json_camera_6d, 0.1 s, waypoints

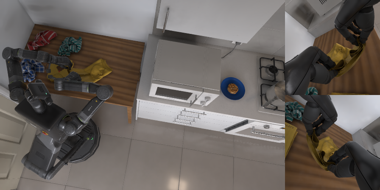R -510 -114 1561, -2 28 96, 45 -86 25, 0, tips 15 42 124, 22 54 126, 5 55 125, -13 47 122, -28 49 109. L -571 -208 1590, 3 32 95, -97 22 -5, 0, tips 16 -42 123, 22 -54 127, 5 -52 125, -12 -47 121, -27 -49 110. Base. Camera 2441, 5 -34 -94
{"right": {"position": [-0.510, -0.114, 1.561], "rotation": [-0.892, -0.439, 0.108, 0.452, -0.855, 0.254], "gripper": 0.000, "thumb": [0.015, 0.042, 0.124], "index": [0.022, 0.054, 0.126], "middle": [0.005, 0.055, 0.125], "ring": [-0.013, 0.047, 0.122], "little": [-0.028, 0.049, 0.109]}, "left": {"position": [-0.571, -0.208, 1.590], "rotation": [0.226, 0.921, -0.319, -0.974, 0.222, -0.050], "gripper": 0.000, "thumb": [0.016, -0.042, 0.123], "index": [0.022, -0.054, 0.127], "middle": [0.005, -0.052, 0.125], "ring": [-0.012, -0.047, 0.121], "little": [-0.027, -0.049, 0.110]}, "base": [0.000, 0.000, 0.000]}

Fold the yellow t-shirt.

{"right": {"position": [-0.496, -0.126, 1.572], "rotation": [-0.890, -0.443, 0.109, 0.456, -0.853, 0.254], "gripper": 0.000, "thumb": [0.020, 0.080, 0.103], "index": [0.019, 0.031, 0.115], "middle": [0.005, 0.044, 0.120], "ring": [-0.013, 0.047, 0.122], "little": [-0.028, 0.049, 0.109]}, "left": {"position": [-0.561, -0.220, 1.600], "rotation": [0.226, 0.921, -0.319, -0.974, 0.222, -0.050], "gripper": 0.000, "thumb": [0.020, -0.075, 0.105], "index": [0.019, -0.029, 0.115], "middle": [0.005, -0.041, 0.119], "ring": [-0.012, -0.047, 0.121], "little": [-0.027, -0.049, 0.110]}, "base": [0.000, 0.000, 0.000]}
